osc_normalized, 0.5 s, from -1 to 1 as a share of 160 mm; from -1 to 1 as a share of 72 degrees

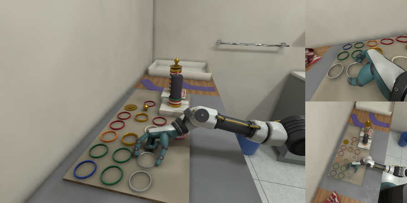R 639 -202 27, 29 72 -63, 95 -29 10, 64, tips 18 8 124, 24 86 126, 6 87 125, -10 41 62, -21 40 56. Base. Camera 577 180 438, 11 -88 -45, -99 -14 2

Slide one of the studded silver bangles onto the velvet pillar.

[0.001, 0.000, 0.121, 0.000, 0.000, 0.000, -0.01, 0.006, -0.002, -0.002, 0.000, 0.000, 0.000, 0.000, 0.000, 0.000, 0.000, 0.000, 0.000, 0.000, 0.000, 0.000, 0.000, 0.000, 0.000]
